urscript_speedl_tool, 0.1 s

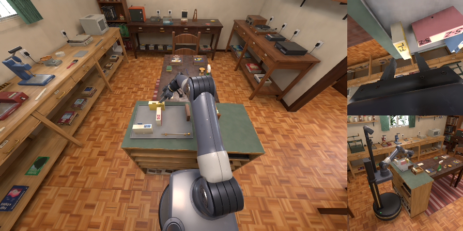R -95 612 650, -63 77 1, -3 -1 -100, 52. Base. Head 1 51. Camera 1598, 0 78 62, 100 0 0

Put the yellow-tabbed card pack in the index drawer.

speedl(in_tool([-0.001, -0.003, 0.038, 0.00, 0.00, 0.00]), a=5)
rq_move(134)
set_base([0.000, 0.000, 0.00])
set_head([0.00, 0.00])
